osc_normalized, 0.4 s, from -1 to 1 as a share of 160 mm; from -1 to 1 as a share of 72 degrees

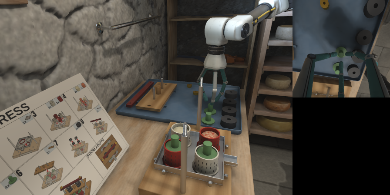R 422 -335 64, 0 0 -100, -92 39 0, 31, tips 0 -22 199, 19 11 199, -19 11 199. Base. Camera 432 450 453, 31 -85 -43, -95 -31 -6

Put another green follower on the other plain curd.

[0.007, -0.001, -0.118, 0.000, 0.000, 0.000, 0.72, 0.000, 0.025, 0.000, -0.024, -0.015, 0.001, 0.019, -0.013, 0.000, 0.000, 0.000, 0.000]
